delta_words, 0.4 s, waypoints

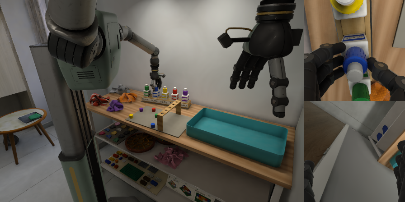R 227 159 371, 0 100 0, 0 0 100, 126, tips 0 -75 145, 23 74 147, 0 74 147, -23 74 147. L 8 536 1474, 0 100 0, -60 0 -80, 33, tips 0 27 145, 23 -22 146, 0 -23 147, -23 -22 146. Base. Camera 670, -2 41 91, 100 5 0

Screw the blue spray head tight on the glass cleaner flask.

R right 0 tipaway 0 L left 1 cw 7 close 18t500472490i500513496m500518494r500512496 B500500500
